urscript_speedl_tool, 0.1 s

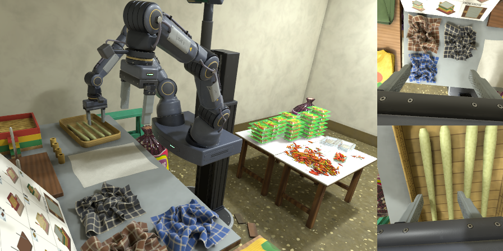R -445 558 1291, 0 100 0, -74 0 -67, 64. L -119 239 632, -8 99 -6, -59 0 80, 110. Base. Camera 1390, 3 39 92, 100 -7 0

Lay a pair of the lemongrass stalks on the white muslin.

speedl(in_tool([0.002, 0.006, 0.073, 0.00, 0.00, 0.00]), a=5) # right
rq_move(107) # right
speedl(in_tool([-0.002, -0.002, -0.003, 0.00, 0.00, 0.00]), a=5) # left
rq_move(0) # left
set_base([0.000, 0.000, 0.00])
